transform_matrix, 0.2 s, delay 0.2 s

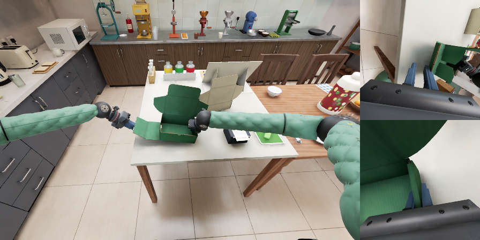R 768 -112 25, 44 18 -88, -2 -98 -20, 10. L 748 250 80, 7 -65 -76, 0 -76 65, 20. Base. Head -2 45. Camera 145 -1 744, 70 -3 -71, -4 -100 0
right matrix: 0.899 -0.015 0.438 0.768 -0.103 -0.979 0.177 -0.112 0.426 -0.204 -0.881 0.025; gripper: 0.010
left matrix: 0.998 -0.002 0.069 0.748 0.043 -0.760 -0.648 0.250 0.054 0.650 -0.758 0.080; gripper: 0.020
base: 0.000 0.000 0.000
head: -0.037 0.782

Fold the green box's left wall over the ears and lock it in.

right matrix: 0.892 -0.002 0.453 0.769 0.001 -1.000 -0.007 -0.103 0.453 0.007 -0.892 0.024; gripper: 0.007
left matrix: 0.997 -0.002 0.080 0.748 0.056 -0.699 -0.713 0.172 0.058 0.715 -0.697 0.082; gripper: 0.050
base: 0.000 0.000 -0.001
head: -0.040 0.781
